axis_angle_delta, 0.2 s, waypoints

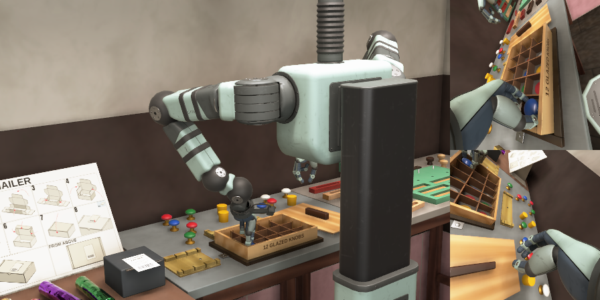R 420 -259 909, -2 0 -100, 62 78 -1, 13, tips 13 26 104, 20 52 105, 5 52 105, -8 34 55. L 266 92 820, -5 4 -100, -70 71 7, 20, tips 13 -17 105, 12 -61 106, 5 -37 57, -8 -35 50. Base. Camera -992 1035 1451, 80 -55 -22, -57 -82 -3

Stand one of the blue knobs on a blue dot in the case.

right position: -0.1 0.0 0.1; gripper: 1.4; thumb: 0.0 0.0 0.0; index: 0.0 0.0 0.0; middle: 0.0 0.1 0.0; ring: 0.0 0.0 0.0
left position: 0.0 0.0 0.0; gripper: 2.6; thumb: 0.0 0.4 0.0; index: 0.0 -0.4 0.0; middle: 0.0 0.0 0.0; ring: 0.0 0.0 0.0
base: 0.0 0.0 0.0
